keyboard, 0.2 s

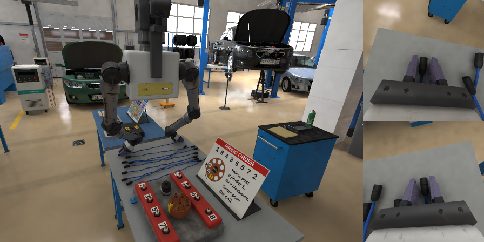R -455 826 1342, -67 64 -38, -49 0 87, 27. L 28 826 1615, 67 64 38, 50 0 -87, 27. Base. Camera 849, 1 37 93, 100 -4 0

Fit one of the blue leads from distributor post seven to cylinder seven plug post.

R> a1 w1 x27 L> x27
